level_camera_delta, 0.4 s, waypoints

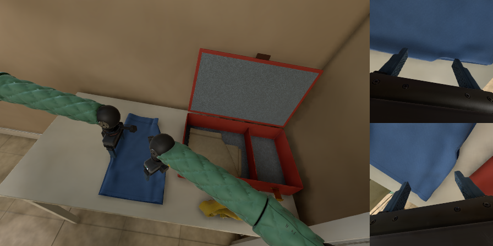R -37 703 306, -10 99 0, 73 7 68, 90. L -229 708 420, 0 100 0, -11 0 -99, 90. Base. Camera 799, 9 76 64, 99 -12 0

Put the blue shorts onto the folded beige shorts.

R499500517497554496500 L500501500 B500500500
